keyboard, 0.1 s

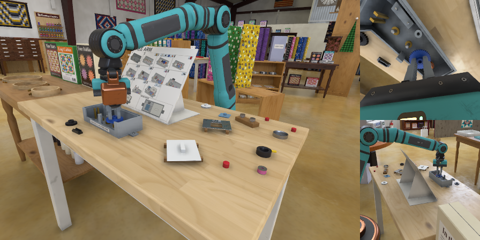R -213 229 615, 0 100 0, 92 0 39, 16. Base. Camera 277, 1 36 93, 100 -4 0

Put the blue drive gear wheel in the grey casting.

> f4 x16
